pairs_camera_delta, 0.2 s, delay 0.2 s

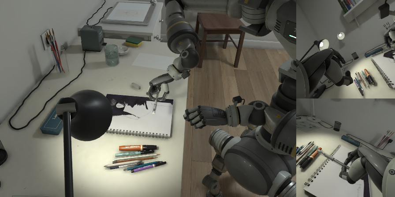R 29 10 995, -14 95 30, -99 -16 5, 0, tips 16 29 90, 16 45 92, 6 38 53, -8 37 46, -18 35 43. L 129 76 819, -66 49 57, 75 44 49, 14, tips 14 -21 91, 14 -58 91, 5 -37 62, -9 -34 56, -18 -33 50. Camera 725, 0 -79 -61

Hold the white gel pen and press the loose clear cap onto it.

R: position x=-34 y=-43 z=+79 rotation rx=+1.0 ry=+11.0 rz=+5.5 grip=+1 thumb thumb_x=+0 thumb_y=+8 thumb_z=-5 index index_x=+1 index_y=-8 index_z=-4 middle middle_x=+0 middle_y=+0 middle_z=-1 ring ring_x=+0 ring_y=+0 ring_z=+0 little little_x=+0 little_y=+0 little_z=+0 | L: position x=+0 y=+0 z=+0 grip=+1 thumb thumb_x=+0 thumb_y=+0 thumb_z=+0 index index_x=+0 index_y=-1 index_z=+0 middle middle_x=+0 middle_y=+0 middle_z=+0 ring ring_x=+0 ring_y=-1 ring_z=-1 little little_x=+1 little_y=+0 little_z=-1
